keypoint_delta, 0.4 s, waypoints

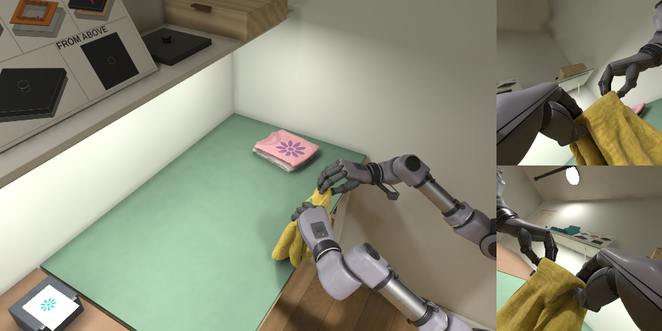R 223 744 843, -80 58 -17, -57 -81 -12, 1, tips 16 43 122, 21 59 125, 5 58 125, -11 53 122, -30 54 109. L 163 745 744, -21 58 78, 15 81 -57, 2, tips 15 -38 124, 21 -56 126, 5 -55 126, -11 -50 122, -29 -50 109. Base. Camera 938, 0 61 79, 100 -1 0

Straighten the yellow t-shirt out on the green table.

R509473494510510494514519493t503521490i499483493m500493497r500500500l499501500 L508474495511508493513517490t503472487i499517493m500509496r500501499l499499500 B500500500
